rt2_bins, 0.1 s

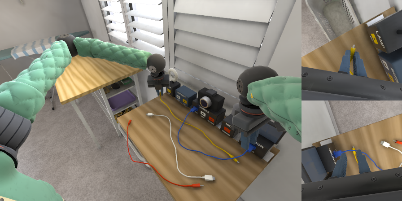R 794 36 134, 4 -20 -98, -98 -21 0, 25. L 655 494 64, 9 19 -98, 91 -40 1, 9. Camera 459 -151 575, 16 76 -64, 95 -30 -12

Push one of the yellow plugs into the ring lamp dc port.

0 128 128 128 128 128 128 197 128 129 129 128 128 113 255
